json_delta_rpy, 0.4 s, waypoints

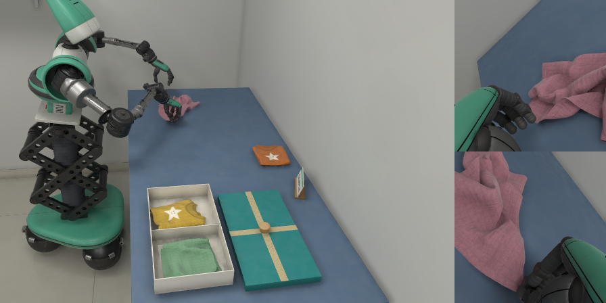R 507 -39 38, 1 1 -100, 84 54 1, 0, tips 12 44 122, 21 45 124, 3 51 127, -13 47 122, -27 49 109. L 491 268 106, 0 0 -100, -100 9 0, 48, tips 15 -15 124, 21 -78 125, 4 -78 125, -12 -79 121, -28 -81 109. Base. Camera 325 -1895 990, 22 82 -52, 97 -22 7

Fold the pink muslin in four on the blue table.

{"right": {"position": {"x": -9.7, "y": -23.5, "z": -0.1}, "rotation": {"roll": -0.1, "pitch": 0.4, "yaw": -4.7}, "thumb": {"thumb_x": 8.8, "thumb_y": 34.3, "thumb_z": -20.8}, "index": {"index_x": -2.5, "index_y": -19.6, "index_z": -11.3}, "middle": {"middle_x": 2.8, "middle_y": -16.2, "middle_z": -8.6}, "ring": {"ring_x": 0.0, "ring_y": 0.1, "ring_z": 0.1}, "little": {"little_x": -0.3, "little_y": 0.5, "little_z": -0.1}}, "left": {"position": {"x": -1.5, "y": -9.1, "z": -0.5}, "rotation": {"roll": 0.0, "pitch": 0.0, "yaw": 0.3}, "thumb": {"thumb_x": 0.1, "thumb_y": 0.0, "thumb_z": 0.0}, "index": {"index_x": 0.0, "index_y": -0.7, "index_z": -0.1}, "middle": {"middle_x": 0.0, "middle_y": -0.1, "middle_z": 0.0}, "ring": {"ring_x": 0.0, "ring_y": -0.1, "ring_z": 0.0}, "little": {"little_x": 0.0, "little_y": -0.2, "little_z": 0.0}}}
